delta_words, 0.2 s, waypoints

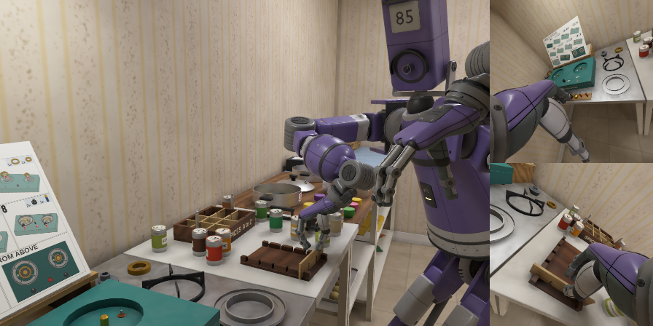R 176 385 936, 0 100 0, -86 0 52, 16, tips 15 31 124, 24 62 125, 6 62 125, -10 40 66. L 257 146 553, 0 100 0, 99 0 14, 96, tips 15 12 123, 21 -106 124, 4 -106 125, -13 -107 122. Base. Camera 1292, 0 17 98, 100 1 0

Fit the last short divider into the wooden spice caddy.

R down 3 open 1t500500500i500500500m500500500r500500500 L right 0 B500500500
